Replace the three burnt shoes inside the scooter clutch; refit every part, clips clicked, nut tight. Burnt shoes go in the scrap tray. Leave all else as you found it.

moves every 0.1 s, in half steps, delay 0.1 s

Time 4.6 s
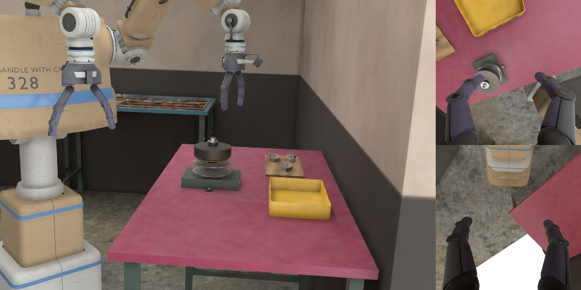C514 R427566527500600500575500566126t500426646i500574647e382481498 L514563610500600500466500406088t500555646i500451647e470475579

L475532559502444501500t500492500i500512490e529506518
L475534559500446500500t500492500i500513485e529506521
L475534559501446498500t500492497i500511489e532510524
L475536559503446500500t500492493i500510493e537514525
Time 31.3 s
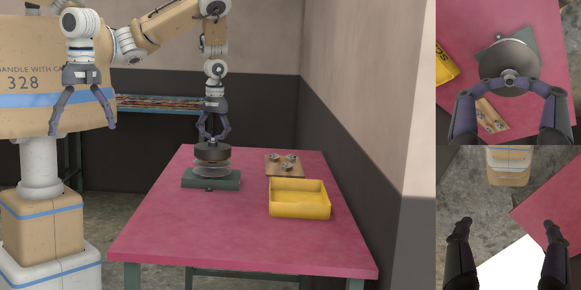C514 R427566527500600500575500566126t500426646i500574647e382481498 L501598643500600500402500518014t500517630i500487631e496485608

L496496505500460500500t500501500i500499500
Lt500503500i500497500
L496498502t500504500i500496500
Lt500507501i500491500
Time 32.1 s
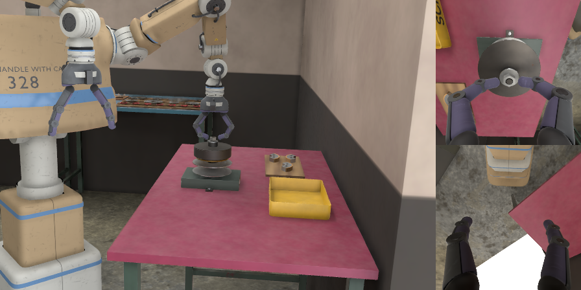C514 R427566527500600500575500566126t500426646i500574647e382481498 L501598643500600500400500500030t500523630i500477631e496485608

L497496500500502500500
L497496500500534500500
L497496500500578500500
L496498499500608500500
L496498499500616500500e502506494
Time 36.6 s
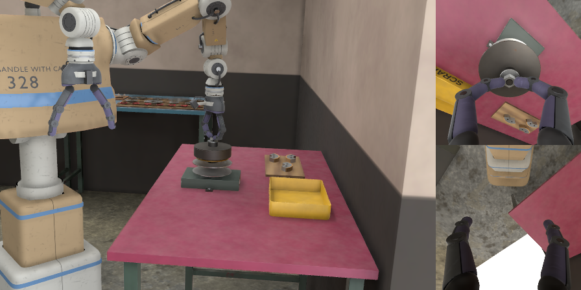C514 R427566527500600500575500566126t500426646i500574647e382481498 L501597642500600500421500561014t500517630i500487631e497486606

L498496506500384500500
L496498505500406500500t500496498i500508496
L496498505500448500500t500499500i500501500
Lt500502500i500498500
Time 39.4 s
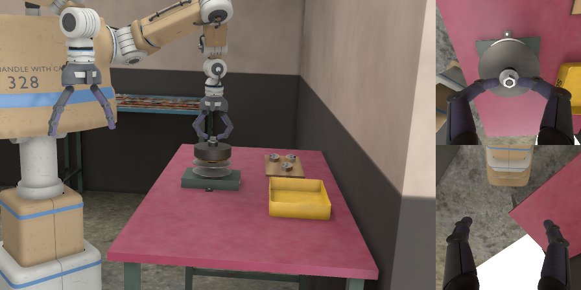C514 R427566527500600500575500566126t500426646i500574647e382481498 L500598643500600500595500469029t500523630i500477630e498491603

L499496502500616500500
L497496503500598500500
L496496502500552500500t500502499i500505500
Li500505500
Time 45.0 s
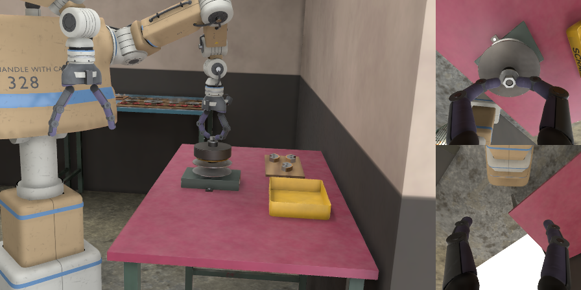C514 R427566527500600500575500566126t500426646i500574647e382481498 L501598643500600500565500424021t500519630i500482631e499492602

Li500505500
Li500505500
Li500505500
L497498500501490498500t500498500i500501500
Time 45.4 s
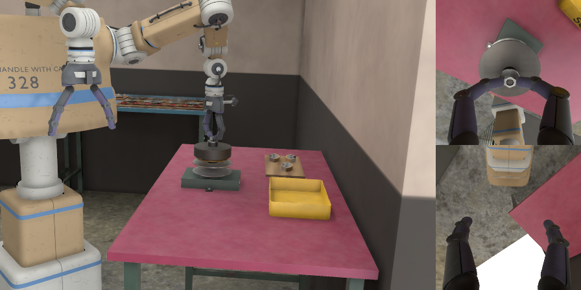C514 R427566527500600500575500566126t500426646i500574647e382481498 L500597643500600500550500413018t500521630i500487631e499492602

L497498497501450498500t500494498i500506496
L497496497500408500500t500489495i500513491e496490505
L497496497500386500500t500487493i500519488
L497496500500386500500
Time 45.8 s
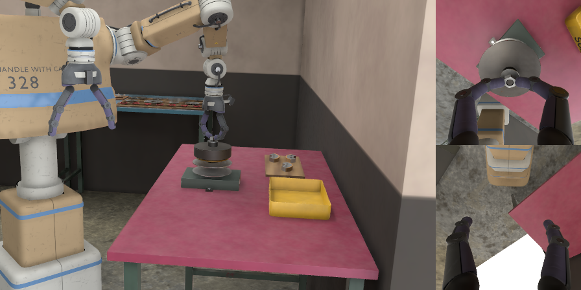C514 R427566527500600500575500566126t500426646i500574647e382481498 L500598643500600500582500443015t500518629i500487630e498491603

L498496499500386500500t500488494i500520487
L498496499500382500500
L498496499500382500500i500521487e498490506
L500496500501382498500
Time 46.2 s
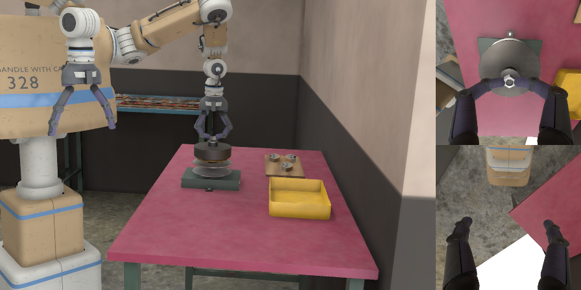C514 R427566527500600500575500566126t500426646i500574647e382481498 L500597643499600500597501523014t500517630i500487631e498490603

L499496502501384498500
L499496502500384500500
L499496502500382500500
L500496503500382500500e496492507
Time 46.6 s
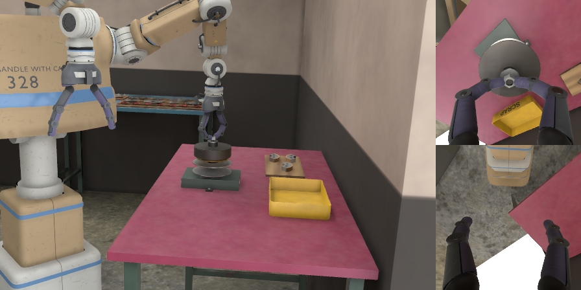C514 R427566527500600500575500566126t500426646i500574647e382481498 L500597642500600500539500592014t500517630i500487631e498488604

L500496503500384500500
L500496503500384500500
L499496504500384500500
L499496504500384500500
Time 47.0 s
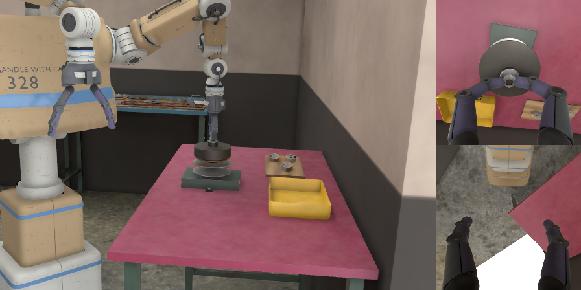C514 R427566527500600500575500566126t500426646i500574647e382481498 L501597642500600499457501590014t500517630i500487631e497487606

L499496504502384501500e498492506
L499496504502384501500
L498498506501384498500
L496498505501396498500t500492495i500515491
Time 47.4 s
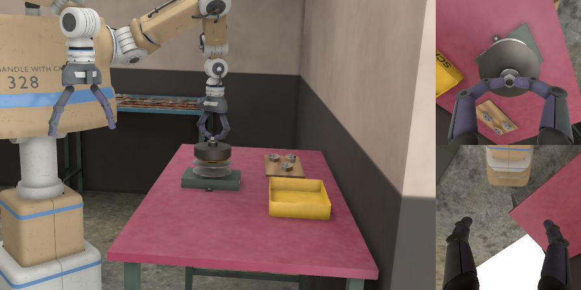C514 R427566527500600500575500566126t500426646i500574647e382481498 L501597643500600500408500539014t500517630i500487631e497485607

L496496502500436500500t500498499i500505498
Lt500501500i500499500
L496498502500496500500t500503500i500496500
Lt500505500i500494500
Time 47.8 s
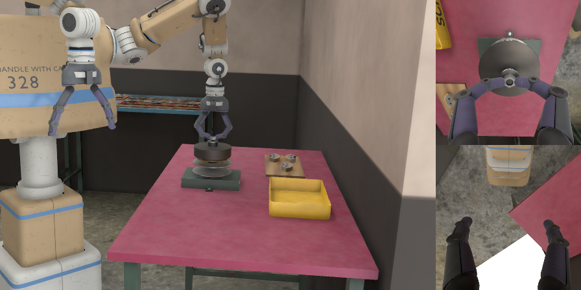C514 R427566527500600500575500566126t500426646i500574647e382481498 L501597643500600500400500501017t500519630i500486631e496485607

Lt500507500i500491500
L497496500t500503500i500493500
Li500496499
Lt500498500
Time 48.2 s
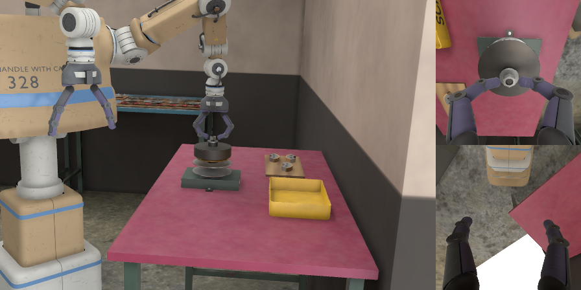C514 R427566527500600500575500566126t500426646i500574647e382481498 L501597643500600500400500501030t500524630i500477631e496485607

hold
L497496500500510500500
L496496499500552500500i500501500e500500500
L496498499500592500500
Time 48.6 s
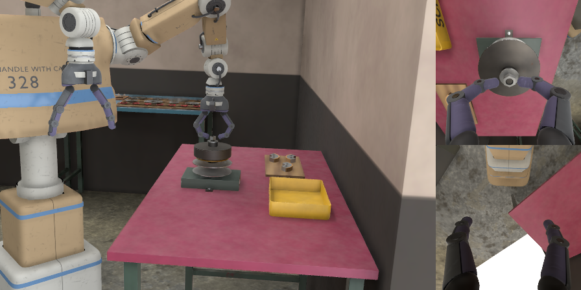C514 R427566527500600500575500566126t500426646i500574647e382481498 L501597643500600500403500524029t500523630i500477630e496485607

L496498499500612500500
L497496500500616500500
L497496500500616500500
L496496499500618500500e501506496
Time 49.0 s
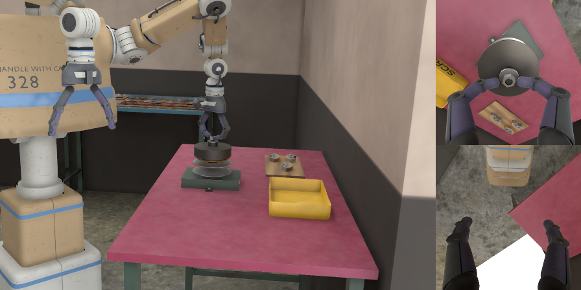C514 R427566527500600500575500566126t500426646i500574647e382481498 L501597643500600500453500588028t500523630i500478630e497487605

L494498501500616500500
L494498501500616500500
L496496502500616500500
L496496499500618500500
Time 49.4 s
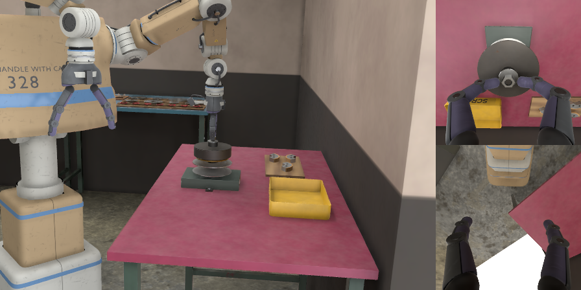C514 R427566527500600500575500566126t500426646i500574647e382481498 L500597643500600500525500597028t500523630i500478630e497488604

L496496499500614500500e500504497
L496498502500616500500
L496498502500618500500
L496496502500616500500
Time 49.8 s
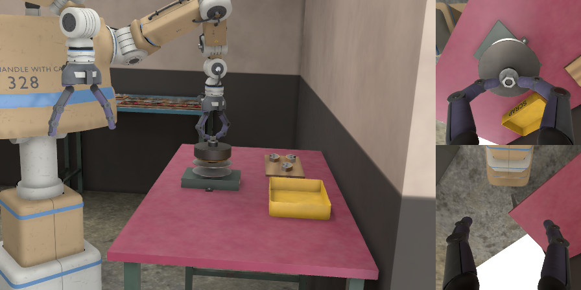C514 R427566527500600500575500566126t500426646i500574647e382481498 L500597643500600500593500538028t500523630i500478630e498489604

L497496500498618499500
L496496502498616499500
L497498503500616500500e503506497
L499498502500618500500t500495500i500504500
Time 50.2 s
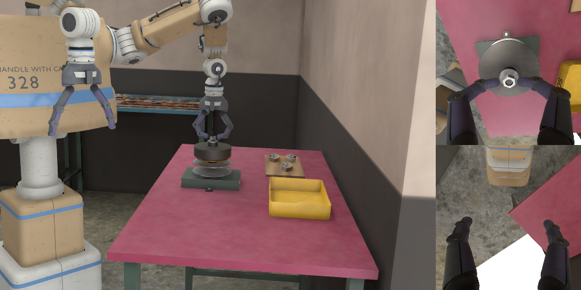C514 R427566527500600500575500566126t500426646i500574647e382481498 L500597643500600500594500467028t500523630i500478630e498491603

L497496500500618500500
L497496500500604500500i500504500
L496496502500564500500t500502500i500504501
L497496503498524499500i500504501
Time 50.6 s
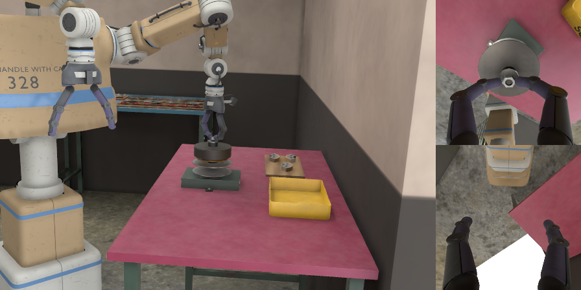C514 R427566527500600500575500566126t500426646i500574647e382481498 L500597643499600500550501413021t500520630i500483631e499492601

Li500505500
L497498500i500505500
L496498499501490498500t500496498i500504497
L496496499501450498500t500490496i500511494e497494500
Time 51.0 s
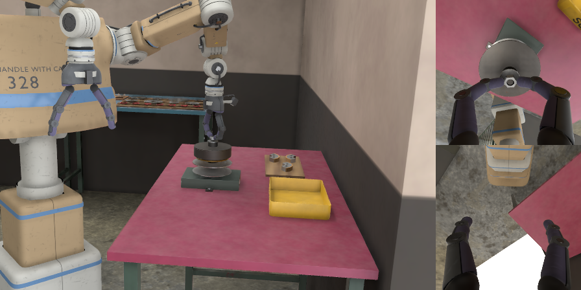C514 R427566527500600500575500566126t500426646i500574647e382481498 L500597643500600500555500416018t500521630i500486630e499492602

L497496497500410500500t500486493i500517489
L497496497500388500500i500518488
L497496500500386500500t500487494i500520488
L496496499500384500500e498492506
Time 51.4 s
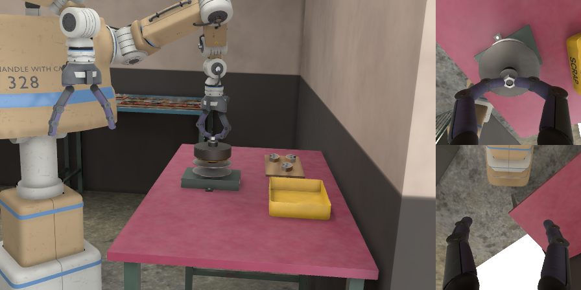C514 R427566527500600500575500566126t500426646i500574647e382481498 L500597644500600500598500479015t500518629i500486631e498491602

L497498497500384500500
L497500495498386499500
L499498489498384499500
L503498487498386499500
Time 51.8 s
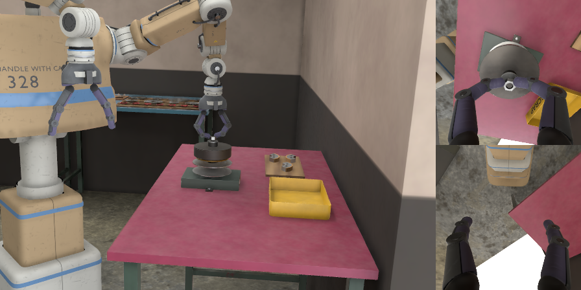C514 R426566527500600500575500566126t500426646i500574647e382481498 L499597645500600501587500549012t500516630i500487631e498489604

L507498485498386499500e495492503
L513496485498386499500t500489494i500520488e495488506
L519496487500386497500e495490503
L522496489500386497500
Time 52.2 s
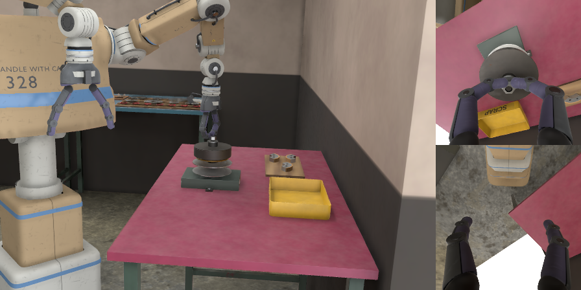C514 R426566527500600500575500566126t500426646i500574647e382481498 L497597643499600500512500599000t500507625i500495629e497488605

L526496493500388497500t500494498i500517489
L527494499500388497500t500492497
L527496504503386497500
L528498507503388497500t500490495i500515489
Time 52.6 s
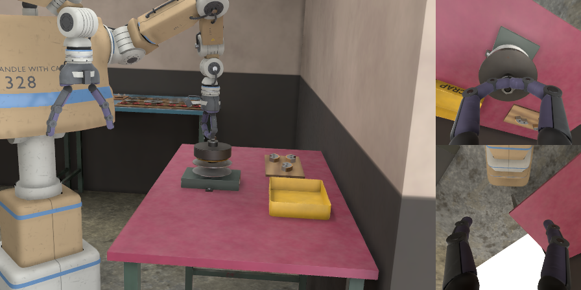C514 R426566526500600500575500566126t500426646i500574647e382481498 L497597641499600500436499577000t500509627i500498628e497486605

L527500512501400498500i500515489e498492512
L524502515500436497500
Lt500489495
hold
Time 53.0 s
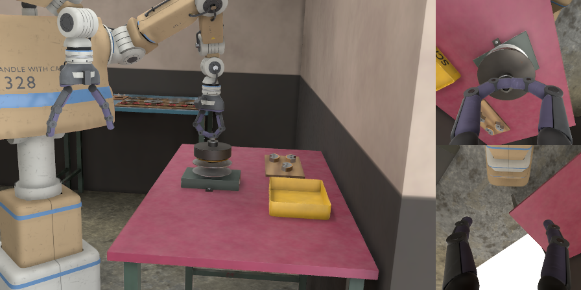C514 R426566526500600500575500566126t500426646i500574647e382481499 L498596640499600499412500547000t500510627i500499628e496485606

hold
L522502521t500486493i500517486
L522498521t500483490i500521481
L522494521t500486493i500516486
L522492521t500490495i500511490
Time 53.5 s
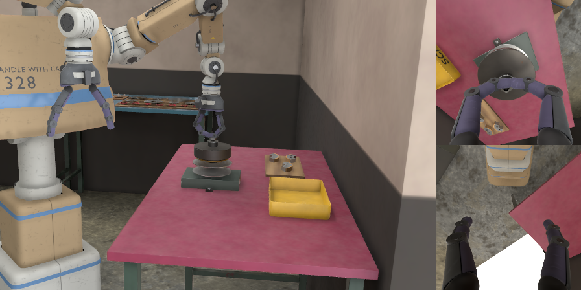C514 R426566527500600500575500566126t500426646i500574647e382481499 L498596640499600499412500547000t500510628i500500629e496485607

L502500504500500500500t500494497i500506494
Lt500498500i500500498
L502500504t500501501i500496500
Li500496501
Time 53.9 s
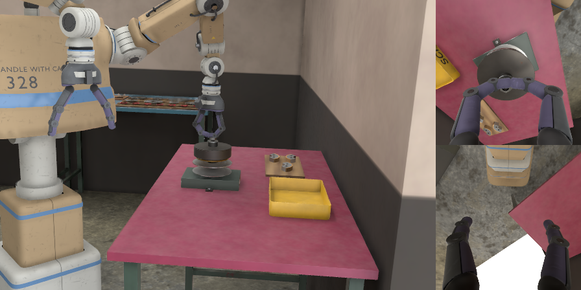C514 R427566527500600500575500566126t500426646i500574647e382481498 L497596640499600498411500546000t500510627i500498628e496484606

hold
Lt500501501
L506498505
L514500514
L522502521i500496502
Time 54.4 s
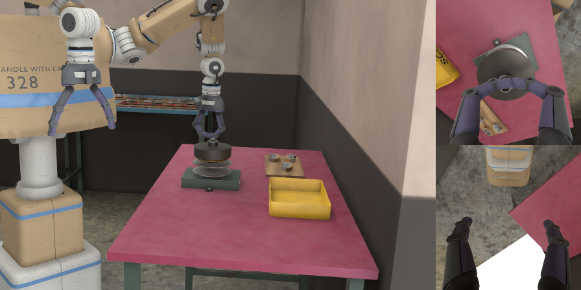C514 R427566527500600500575500566126t500426646i500574647e382481498 L498597640498600498411500546000t500512628i500499627e496485607

L521500522i500495502
hold
hold
hold
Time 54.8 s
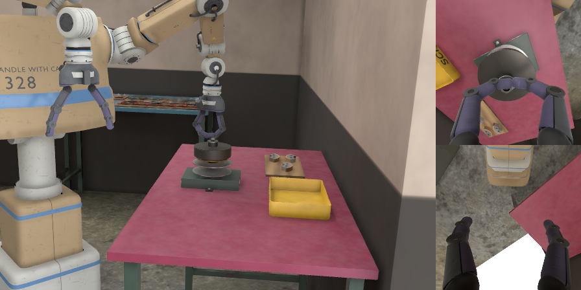C514 R426566526500600500575499566126t500426646i500574647e382481499 L498597640498600497411500546000t500513628i500500627e496485607

L519500521504474498500i500493503
L519500521505448497500
L518500522505436497500t500499500
L517500524504438498500
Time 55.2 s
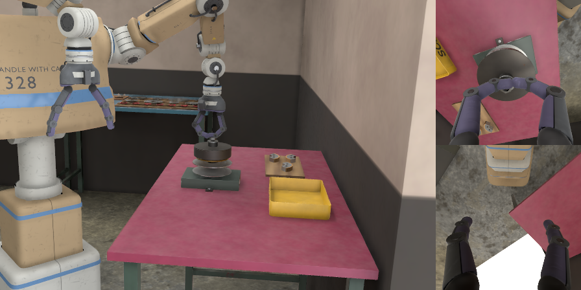C514 R426566526500600500575500566126t500426646i500574647e382481499 L498597640499600499402500517000t500514628i500501626e496485607

L517500524503460500500t500503501i500487505
Lt500510502i500477506
L511500515t500513502i500472506
Lt500510501i500476506
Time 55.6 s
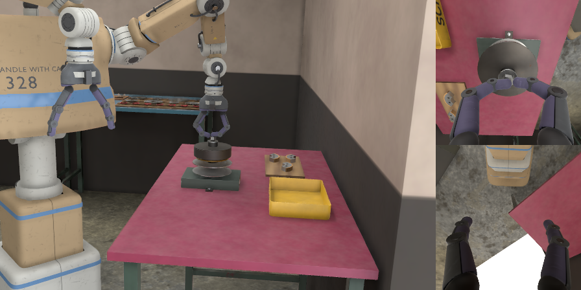C514 R427566527500600500575500566126t500426646i500574647e382481499 L500597643499600500400499499009t500520630i500495625e496485607

Lt500504500i500475508
Lt500499499i500474508
Li500473509
Lt500498500i500471509
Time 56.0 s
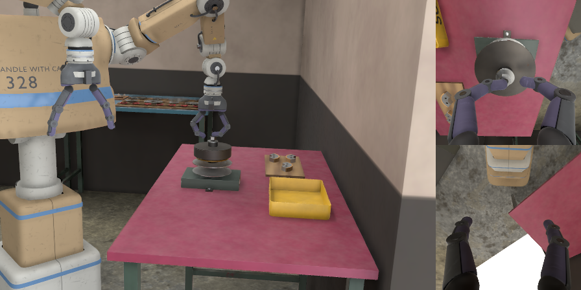C514 R426566527500600500575500566126t500426646i500574647e382481498 L499597643499600500400499499019t500526630i500490624e496485607

Li500469509
Li500467509
Lt500499500i500464510
Li500462510
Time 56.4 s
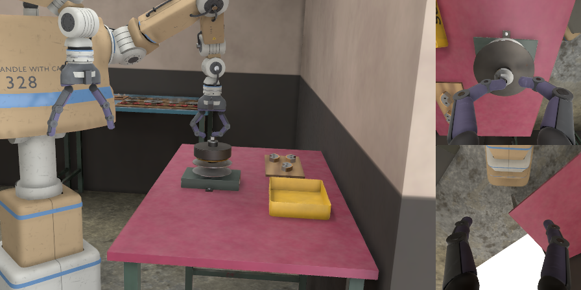C514 R426566527500600500575500566126t500426646i500574647e382481498 L498597643499600500400499499020t500524630i500488625e496485607

Lt500499500i500461510
Lt500499500i500459509
Li500457509
Li500455508
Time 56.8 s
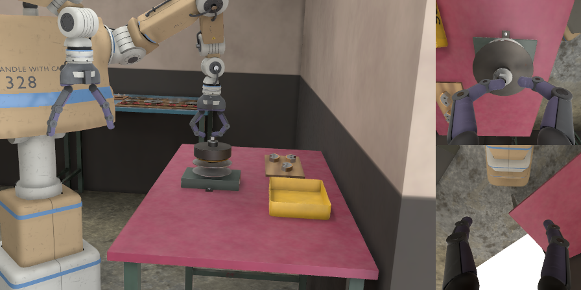C514 R426566527500600500575500566126t500426646i500574647e382481498 L498597643499600500400499499020t500523630i500487626e496485607

Li500454508
hold
hold
Li500455508
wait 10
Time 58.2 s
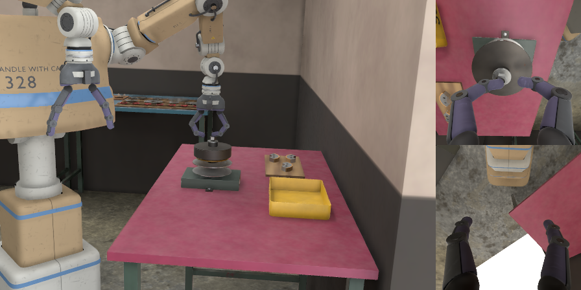C514 R426566527500600500575500566126t500426646i500574647e382481498 L497596643499600500400499499022t500523630i500485627e496485607

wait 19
L524502502500510497500
L523502501500550497500
L523502501500592497500e501504496
L523502498498614499500e502506494
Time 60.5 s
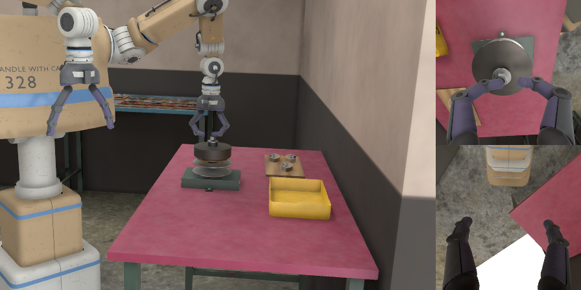C514 R426566527500600500575500566126t500426646i500574647e382482498 L498596644500600500408500539022t500523630i500485627e496485607

L522502492498622499500e502508491
L520502488498620499500e503508487
L517502483500622500500e503510484
L512502479500620500500e501510483
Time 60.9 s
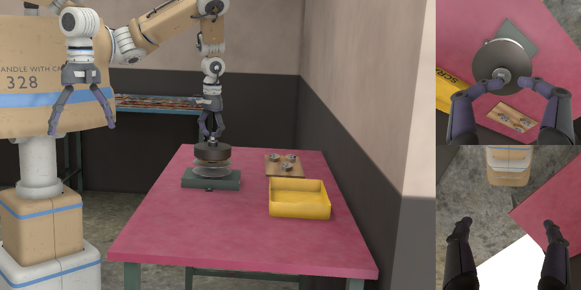C514 R426565528500600500575500566126t500426646i500574647e382481498 L499596646500600501458499591023t500523630i500484627e497486607

L506502477498620499500t500493500i500482509
L500502474497620500500i500496506
L496502476499614502500t500494500i500499504
L493500484502572501500t500496500i500499505
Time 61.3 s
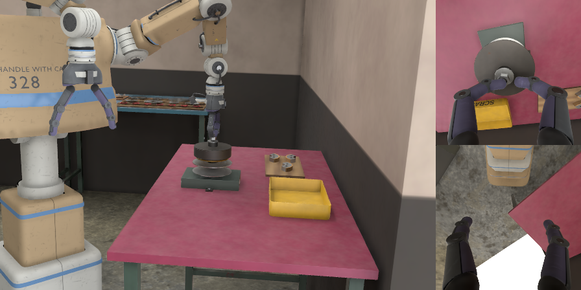C514 R427566527500600500575500566126t500426646i500574647e381481498 L501597644500600500538500592008t500517630i500493625e497488605

Lt500497500i500499505
Lt500501500i500499505
L494500498498502499500i500499505
Lt500498499i500496504
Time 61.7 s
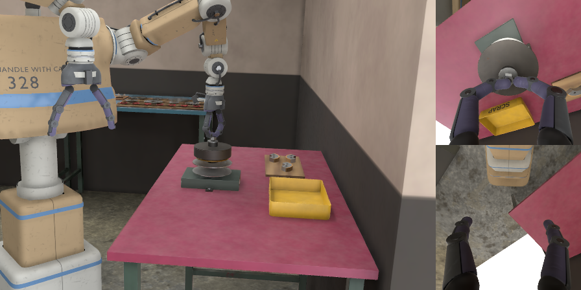C514 R427566527500600500575500566126t500426646i500574647e381481498 L501597643500600500549500587004t500517631i500497626e497488604

L496500499500502500500t500494498i500499502
hold
Lt500494497i500500501
L496502499500494500500t500494498
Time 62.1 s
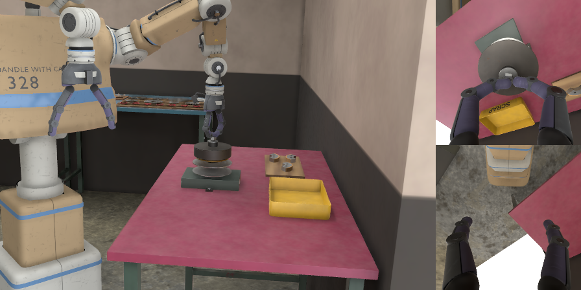C514 R427566527500600500575500566126t500426646i500574647e382481498 L501597643500600500550500587002t500515630i500497627e497488604

L494502498500456500500
L494500498500416500500
L495500496500396500500e499494507
L497500497500390500500
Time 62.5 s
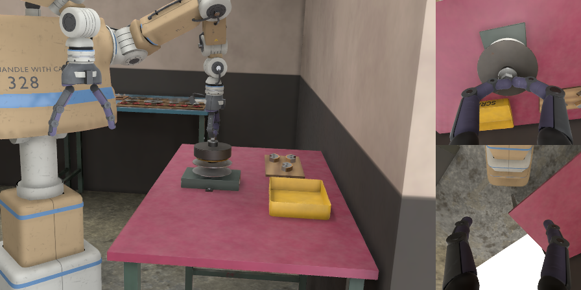C514 R427566527500600500575500566126t500426646i500574647e382481498 L500597643500600500492500600000t500513630i500498626e497487605

L498500496498388499500
L498500496500390500500
L498500496500388500500
L500500497500396500500
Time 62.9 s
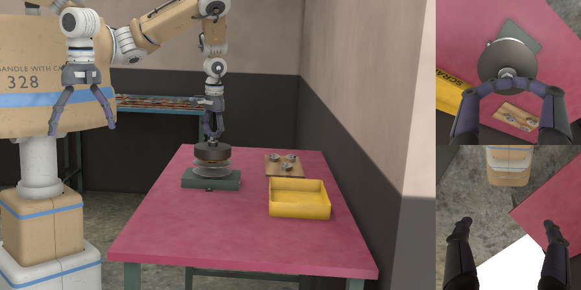C514 R427566527500600500575500566126t500426646i500574647e382481498 L500597643500600501429499570000t500513630i500498626e497486605

L500500497498436499500
L501500498498474499500
hold
hold
